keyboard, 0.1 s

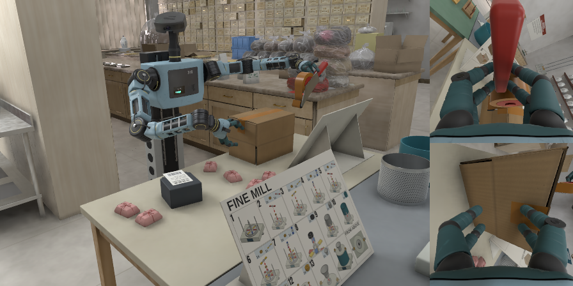R 79 465 1450, 67 50 55, 38 -87 32, 60, tips 19 -38 131, 19 38 131, -19 38 131, -19 -38 131. L 526 260 1823, 30 23 -93, -42 -84 -34, 15, tips 19 16 130, 19 -15 130, -19 -16 130, -19 15 131. Base. Camera 1396, -1 33 95, 100 3 0

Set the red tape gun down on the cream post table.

L> a1 r1 x15 ring 0 0 1
